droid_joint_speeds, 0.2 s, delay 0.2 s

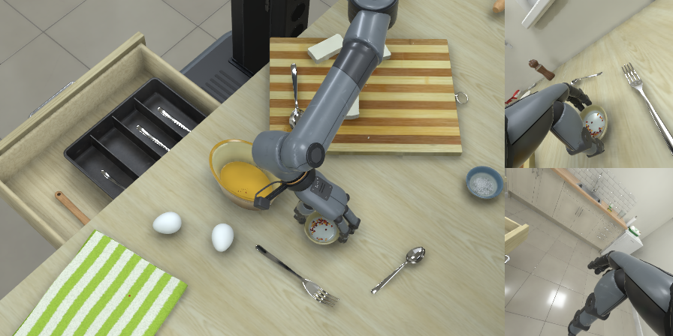R joints 60 99 -45 113 -100 71 -132, 530 -290 327, 0 0 -100, 98 -21 0, 96, tips 17 -13 122, 29 106 123, 6 107 125, -18 107 121. L joints 36 87 -40 66 -124 91 -80, 479 658 156, -1 1 -100, 36 -93 -1, 69, tips 17 -5 123, 28 -91 125, 6 -91 125, -13 -41 61. Torso joints 627. Camera 1085 1025 1576, -37 -34 -86, -67 74 0

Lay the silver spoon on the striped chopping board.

[0.00, 0.00, 0.00, 0.00, 0.00, 0.00, 0.00, 0.00, 0.000, 0.000, 0.000, 0.000, 0.000, 0.000, 0.000, 0.000, 0.000, 0.000, 0.000, 0.000, -0.15, 0.16, 0.01, 0.14, 0.11, -0.35, -0.33, 0.43, 0.000, 0.000, 0.000, 0.000, 0.000, 0.000, 0.000, 0.000, 0.000, 0.000, 0.000, 0.000, 0.000]
